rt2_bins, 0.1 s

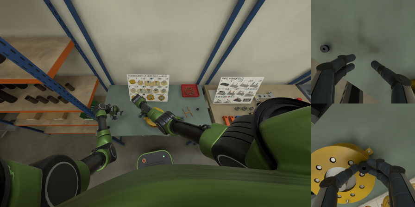R 501 -1 907, 2 0 -100, 69 72 1, 16, tips 0 -17 144, 12 16 145, -12 17 145. L 541 264 919, 0 0 -100, 45 -89 0, 35, tips 0 26 145, 12 -25 147, -12 -26 147. Base. Head -11 60. Camera 99 -11 1828, 49 -9 -87, -19 -98 0

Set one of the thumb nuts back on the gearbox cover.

0 128 128 128 128 129 82 252 128 128 128 128 128 128 128 128 128 128 128 128 128 128 128 186 128 128 128 128 128 128 128 128 128 128 128 128 128 128
